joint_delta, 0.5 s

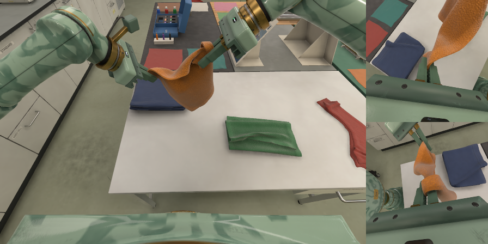R joints 91 39 -71 99 -92 82 -55, 475 -53 1189, 0 68 -73, 100 0 0, 5. L joints 70 44 -56 119 94 -86 20, 490 96 1126, 41 -52 -75, -90 -37 -24, 3. Torso joints 388. Base. Head 0 55. Camera 122 0 1414, 57 0 -82, 0 -100 0

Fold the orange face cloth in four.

R474529504498514493457495 L621466449377748345421498 B500500500 E500499
